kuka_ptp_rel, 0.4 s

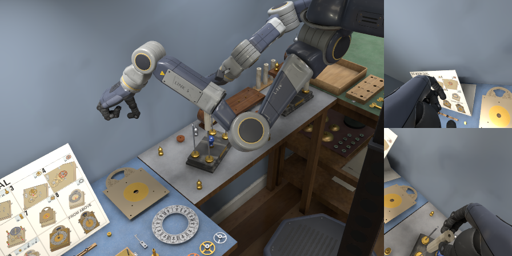R joints -27 67 -79 67 27 -82 94, 423 252 1102, 0 15 -99, 100 5 0, 13, tips 15 33 124, 24 61 125, 6 62 125, -10 43 56, -22 42 51. L joints 73 64 -53 80 42 -82 17, 513 546 1210, 0 0 -100, -87 -49 0, 25, tips 16 -19 107, 16 -74 108, 6 -43 74, -10 -40 66, -21 -39 60. Torso joints 795. Base. Camera -210 1108 1889, 49 -60 -63, -80 -59 -7

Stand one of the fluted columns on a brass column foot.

R: PTP_REL {A1 -0.80, A2 0.03, A3 -1.54, A4 -1.40, A5 0.22, A6 0.91, A7 0.86}
R: GRIP(0.0)
L: GRIP(25.1)
